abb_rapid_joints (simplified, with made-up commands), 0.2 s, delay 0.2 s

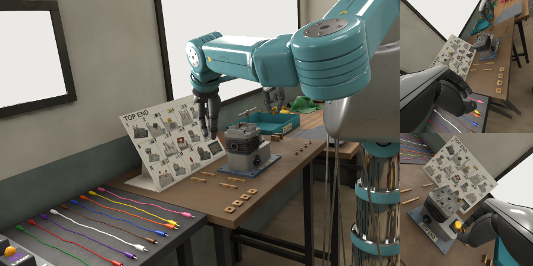R joints 10 54 -39 140 13 -85 66, 337 -242 213, 0 0 -100, 99 -12 0, 1, tips 15 34 124, 16 57 125, 6 44 63. L joints 27 67 -33 118 82 -60 -20, 390 269 276, 0 0 -100, -57 82 0, 18, tips 15 -30 124, 21 -63 126, 4 -63 126. Torso joints 510. Base. Camera 85 1021 498, 39 -88 -26, -92 -38 -10
T_ROB_R: MoveAbsJ [9.5,54.4,-39.0,139.5,12.9,-85.3,65.6], v10, fine, tool0;
T_ROB_R: g_MoveTo 1.3;
T_ROB_R: Set_thumb [15.3,34.5,124.2];
T_ROB_R: Set_index [15.9,57.5,125.5];
T_ROB_R: Set_middle [6.5,44.1,63.2];
T_ROB_L: MoveAbsJ [27.5,67.2,-32.6,117.5,81.8,-60.4,-19.9], v10, fine, tool0;
T_ROB_L: g_MoveTo 18.2;
T_ROB_L: Set_thumb [15.0,-30.0,124.2];
T_ROB_L: Set_index [20.8,-62.9,125.7];
T_ROB_L: Set_middle [3.7,-63.5,125.5];
Set_torso [510.1];
Set_base [0.0,0.0,0.0];

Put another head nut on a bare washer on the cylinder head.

T_ROB_R: MoveAbsJ [26.1,35.6,-44.5,122.2,11.3,-93.9,62.1], v400, fine, tool0;
T_ROB_R: g_MoveTo 0.0;
T_ROB_R: Set_thumb [16.2,44.1,121.3];
T_ROB_R: Set_index [18.0,47.2,122.2];
T_ROB_R: Set_middle [6.4,44.1,63.0];
T_ROB_L: MoveAbsJ [27.4,67.3,-32.5,117.5,81.9,-60.3,-20.0], v10, fine, tool0;
T_ROB_L: g_MoveTo 18.6;
T_ROB_L: Set_thumb [15.0,-30.1,124.2];
T_ROB_L: Set_index [20.8,-63.1,125.7];
T_ROB_L: Set_middle [3.7,-64.4,125.6];
